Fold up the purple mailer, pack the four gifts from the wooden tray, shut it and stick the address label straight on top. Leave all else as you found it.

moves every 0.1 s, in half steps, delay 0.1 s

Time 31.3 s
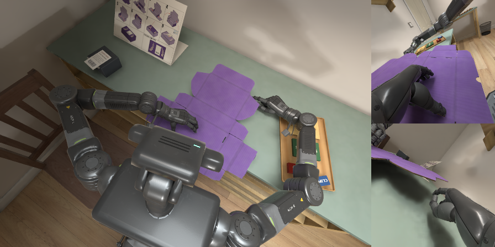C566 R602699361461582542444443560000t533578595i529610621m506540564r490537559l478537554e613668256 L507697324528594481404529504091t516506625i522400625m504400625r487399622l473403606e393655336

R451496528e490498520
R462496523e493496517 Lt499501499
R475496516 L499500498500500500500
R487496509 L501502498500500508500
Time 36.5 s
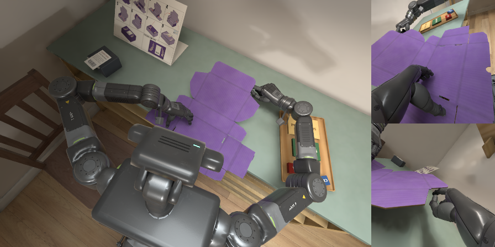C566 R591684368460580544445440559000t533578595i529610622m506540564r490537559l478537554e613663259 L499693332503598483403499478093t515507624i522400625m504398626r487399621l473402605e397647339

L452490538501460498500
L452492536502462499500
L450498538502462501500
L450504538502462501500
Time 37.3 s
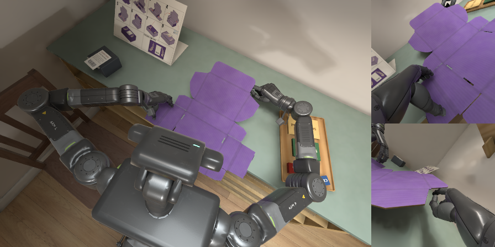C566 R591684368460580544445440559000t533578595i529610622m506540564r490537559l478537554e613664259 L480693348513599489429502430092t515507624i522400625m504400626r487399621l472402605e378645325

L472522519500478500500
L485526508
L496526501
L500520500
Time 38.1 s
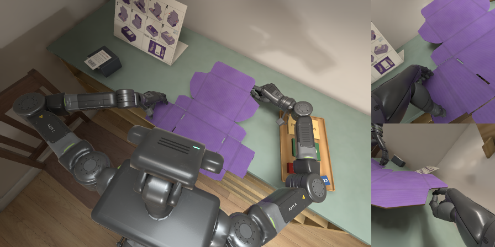C566 R591684368460580544446440559000t533578595i529610622m506540564r490537559l478537554e613664259 L475698352515599493438504422093t515508624i522400625m504402624r487399621l472401605e375647321

Lt500497501
Lm499495502
Lt499496500
Lm499494502
Ri499500499
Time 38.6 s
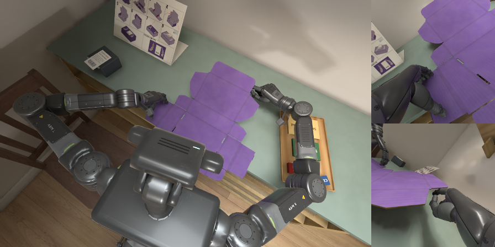C566 R591684368460580544446440559000t533578595i529610622m506540564r490537559l478537554e613664259 L475698352515599493438504422092t515508624i522400625m504402624r487399621l472401605e375647321

Lt500495501m499494502
R501498504
Ri500499500 Lm499493501
Ri500500501 Lt499495502m499493501
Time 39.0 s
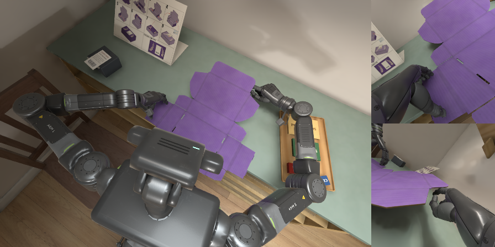C566 R591684368460580544445440559000t533578595i528610621m506540564r490537559l478537554e613664259 L475698352515599494438504422092t515508624i522400625m504402625r487399621l472401605e375647321

Lt499494502m499492501
hold
hold
R495492496 Lm499492501
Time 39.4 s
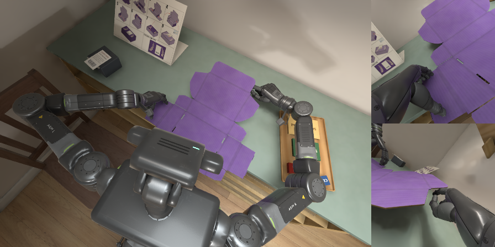C566 R591684368460580544445440559000t533578595i528610622m506540564r490537559l478537554e612664260 L475698352515599494438505422091t515507625i522400625m504401625r487399621l472401605e375647321

R491480489501500502500 Lm499491501
R482458476505500504500i501501499
R473438463507500506500e524482453 Lm499491500
R464426450507496506500e526474445 L499526498493500502500m499490500
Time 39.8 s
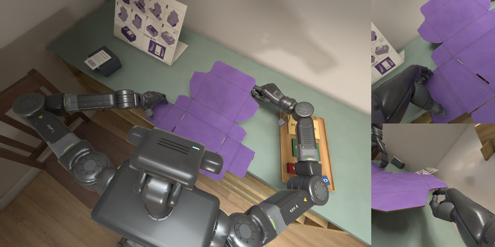C566 R589680365459579546446438558000t533578595i528610622m506540564r490537559l478537554e614663256 L475698352515599494438505422091t515507625i522400625m504401626r487399621l472401605e375647321

R460420443505492505500
R457424438501486502500 Lt500495500
R455430431498478499500
R452444426495472495500
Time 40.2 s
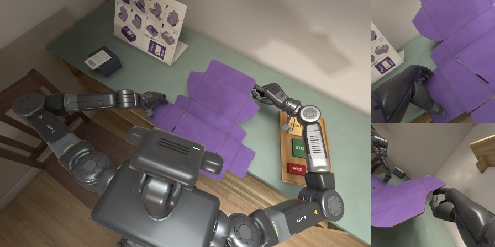C566 R581664354454576546446435553000t533578595i529610621m506540564r490537559l478537554e619658246 L475698352515599493438504421091t514506625i522400625m504400625r487399621l472401605e375647321

R449458421493468490500i500499500e511468476 Lm499491500
R447482421489470487500 Lt501495501
R447504421486474484500
R450532426486480482500i500499501 Lm499491500
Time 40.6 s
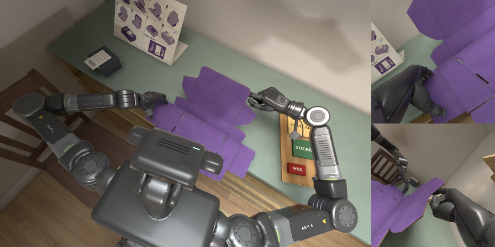C566 R571656337451581534432441543000t533578595i529609621m506540564r490537559l478537554e621652240 L475698352515599493438504421092t514506624i522400625m504400625r487399621l472401605e375647321

R457552432487488480500
R464574442487496480500i500501500
R469586448488504482500e503496453 Lt502496502
R475592458490512483500e501496452
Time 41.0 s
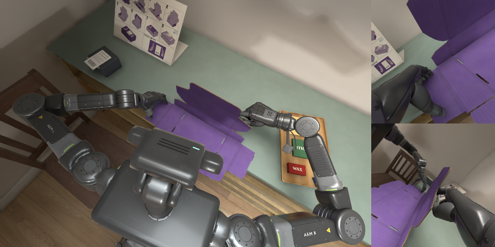C566 R562665322461589522421455542000t532578594i529609622m506540564r490537559l478537554e622651233 L475698352515599493438504421092t514506624i522400625m504399625r487399621l472401605e375647321

R479590463490516483500e500498456
R485580473490520485500e500498469
R489572480489522487500 Lm498492500
R493556488491522489500
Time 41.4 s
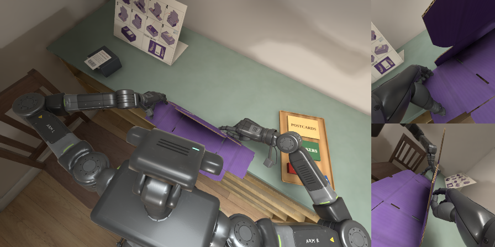C566 R558683313473595519421467553000t532579594i529610621m506540564r490537559l478537554e622650224 L475698352515599493438504421092t514506625i522400625m504398625r487399621l472401605e375647321

R492542492493520490500 Lm498493500
R494530492493516490500t501499501i500499500 L498526499t503497500
R493520494494514492500 Lm499494500
R495510496495510495500 Lm499494501
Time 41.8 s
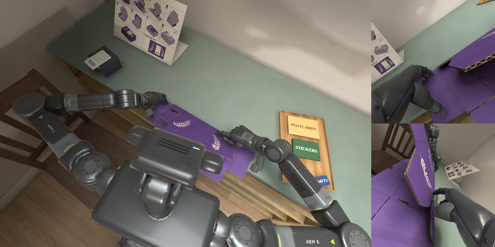C566 R557692310483597516428476565000t533579594i529611621m506540564r490537559l478537554e622650222 L475698352515599493438504422092t514506625i522400625m504398625r487399621l472401605e375647321

R495508496t500498501 Lt503497500m498495501
R496506499497502497500i501497501
Ri501497502 Lt503497501m498495501
R498506501 Lm498496501
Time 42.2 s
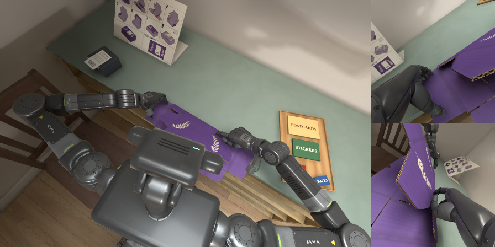C566 R557693309485598515431479569000t532578593i528612620m506540564r490537559l478537554e622650221 L475698352515599493438504422093t515507624i522400625m504398625r487399621l472401605e375647321

Ri501496502
Rt501499502i501497501
Lm498496500
Ri501497501 Lm498497500
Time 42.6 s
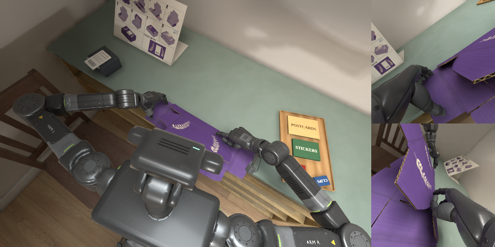C566 R557693309485598515431479569000t532578594i529611621m506540564r490537559l478537554e622650221 L475698352515599493438504422092t515507624i522400625m504398625r487399621l472401605e375647321

Ri501496501
Lm498497501
Ri501495502 Lm498498501
Lt504497501
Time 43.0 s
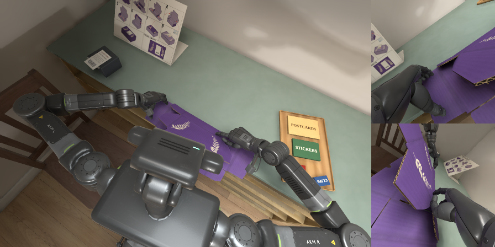C566 R557693309485598515431479570000t533578595i529611621m506540564r490537559l478537554e622650221 L475698352515599493438503422093t515507624i522400625m504398625r487399621l472401605e375647321

hold
hold
hold
Lm498499501
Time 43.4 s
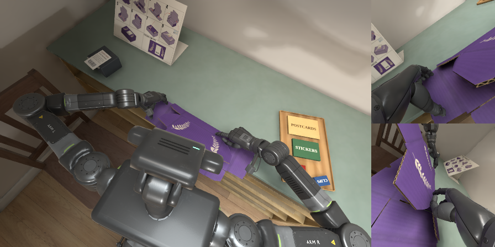C566 R557693309485598515431479569000t533578595i529611621m506540564r490537559l478537554e622650221 L475698352515599493438504422093t515507624i522400625m504399625r487399621l472401605e375647321

Lm498499501
Ri500495501 Lm498499502
hold
Lt504496501
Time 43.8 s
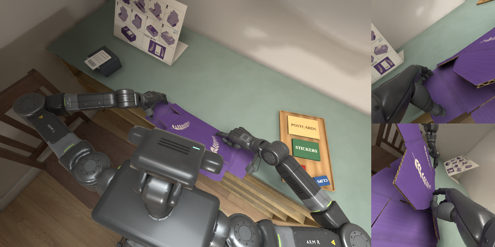C566 R557693309485598515431479569000t533578595i529611621m506540564r490537559l478537554e622650221 L475698352515599493438504422093t515507624i522400625m504399625r487399621l472401605e375647321

Ri500495502
Rt500500499i500494502 Lm498499501
hold
Lm498500501
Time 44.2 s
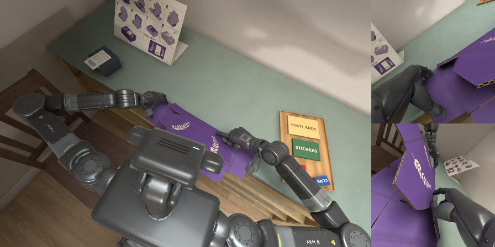C566 R557693309485598515431479569000t533578594i529610621m506540564r490537559l478537554e622650221 L475698352515599493438504422093t515507624i522400625m504399625r487399621l472401605e375647321

hold
Rt500500501
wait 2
Lt504495502
hold
Ri501494502 Lm497501501
